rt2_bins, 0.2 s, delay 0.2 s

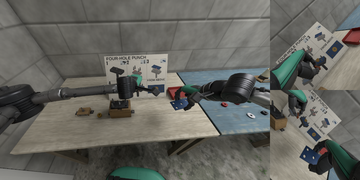R 430 -198 156, 1 0 -100, 94 34 1, 45, tips 15 16 124, 23 76 125, 7 76 125, -10 43 56, -22 42 51. L 510 24 162, 31 -2 -95, -94 16 -31, 0, tips 15 -37 124, 16 -56 125, 6 -45 63, -10 -42 56, -22 -42 51. Base. Head 5 37. Camera 142 7 516, 71 6 -70, 8 -100 -1

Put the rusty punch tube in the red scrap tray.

0 128 128 128 128 128 128 175 128 128 128 128 128 128 128 128 128 128 128 128 128 128 128 131 126 127 127 126 137 255 128 128 128 128 128 128 128 128 128 128 128 128 128 128 128 128 128 128 128 128
